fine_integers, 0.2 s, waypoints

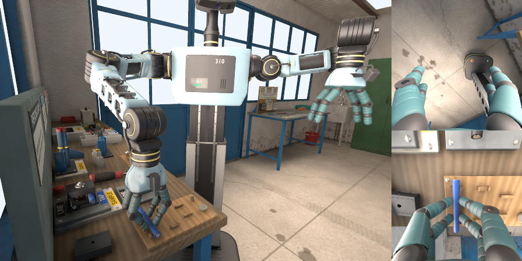R 540 -134 32, 0 0 -100, -64 77 0, 7, tips 18 -13 131, 19 11 131, -19 11 131, -19 -13 131. L 365 361 253, 0 0 -100, 0 -100 0, 112, tips 19 66 131, 19 -66 131, -19 -66 131, -19 66 131. Base. Camera 922 -12 327, -97 -4 -22, -5 100 3
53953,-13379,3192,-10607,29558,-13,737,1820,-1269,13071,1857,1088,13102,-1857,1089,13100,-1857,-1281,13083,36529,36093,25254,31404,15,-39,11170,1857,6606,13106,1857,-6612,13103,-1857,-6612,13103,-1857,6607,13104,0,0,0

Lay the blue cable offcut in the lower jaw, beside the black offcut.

53998,-13365,6629,-10575,29511,-37,0,1819,-504,12763,1857,-169,12512,-1857,-71,12584,-1857,-128,12568,36553,36110,25243,31411,16,-17,11170,1857,6606,13106,1857,-6611,13103,-1857,-6612,13103,-1857,6607,13105,29,19,5
